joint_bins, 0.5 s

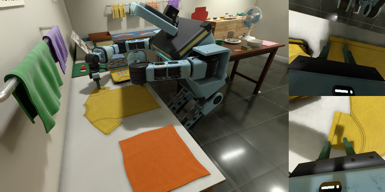R joints 118 33 -85 79 85 -90 45, 614 -211 804, 1 1 -100, 0 100 1, 41. L joints 123 -10 -94 102 89 -86 112, 312 -131 803, -1 0 -100, 0 100 0, 41. Torso joints 304. Base. Camera 586 809 1349, -25 -79 -56, -94 33 -5

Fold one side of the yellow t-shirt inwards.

126 128 128 128 127 129 128 95 127 128 127 128 126 129 128 95 128 128 128 128
